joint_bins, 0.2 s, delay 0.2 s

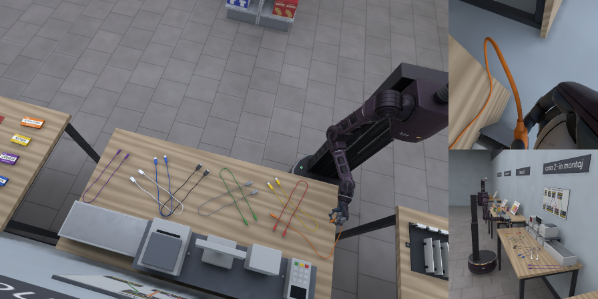R joints -6 16 -21 96 -45 -29 -11, 486 -182 901, 66 -62 -42, 68 73 0, 3, tips 16 27 91, 15 47 92, 5 38 53, -8 35 47, -18 35 43. Torso joints 831. Base. Camera 865 -716 2210, -43 -5 -90, -24 97 6

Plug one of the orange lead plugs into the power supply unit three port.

128 127 128 128 128 128 128 0 127 124 131 127 131 131 128 128 128 128 129 127 128 129 127 128 128 128 128
